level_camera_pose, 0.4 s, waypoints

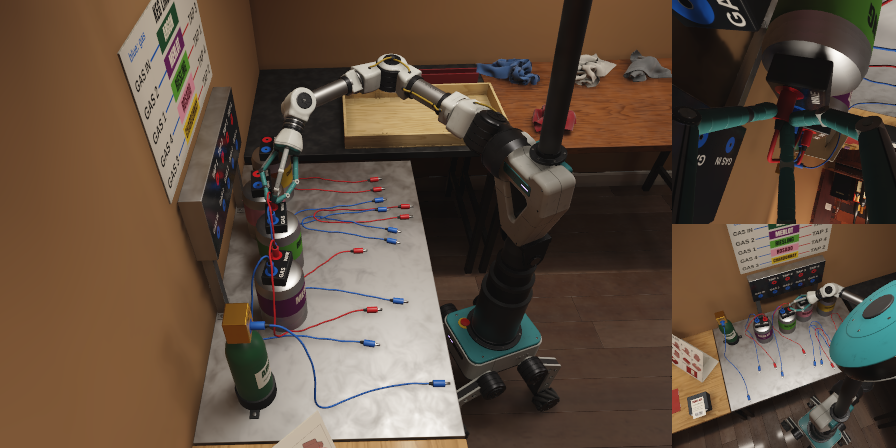R -197 935 1042, -27 58 -77, 90 -13 -41, 11, tips 0 -14 197, 3 10 197, -7 8 197. Base. Camera 1181, -2 70 71, 100 2 0
R451734511473558423590487459011t500500500i500500500m500500500 B500500500

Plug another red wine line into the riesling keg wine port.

R452731513474559424590487459016t500496500i503501500m498501500
